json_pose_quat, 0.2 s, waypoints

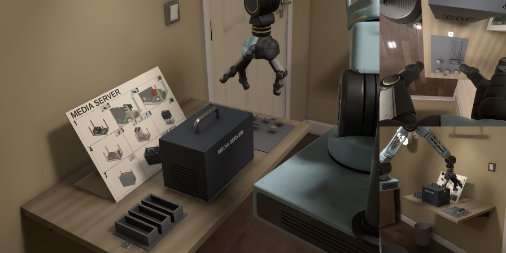R 588 -325 212, 1 1 -100, 98 21 2, 87, tips 0 -58 176, 30 125 157, 0 52 178, -30 124 157. Base. Camera -271 776 796, 66 -59 -46, -70 -71 -8
{"arm": {"position": [0.588, -0.325, 0.212], "rotation": [0.001, 0.628, 0.778, 0.010], "gripper": 0.087, "thumb": [0.000, -0.058, 0.176], "index": [0.030, 0.125, 0.157], "middle": [0.000, 0.052, 0.178], "ring": [-0.030, 0.124, 0.157]}, "base": [0.000, 0.000, 0.000]}

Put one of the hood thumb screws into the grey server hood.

{"arm": {"position": [0.589, -0.365, 0.194], "rotation": [0.001, 0.627, 0.779, 0.006], "gripper": 0.090, "thumb": [0.000, -0.059, 0.176], "index": [0.030, 0.124, 0.156], "middle": [0.000, 0.054, 0.178], "ring": [-0.030, 0.125, 0.157]}}
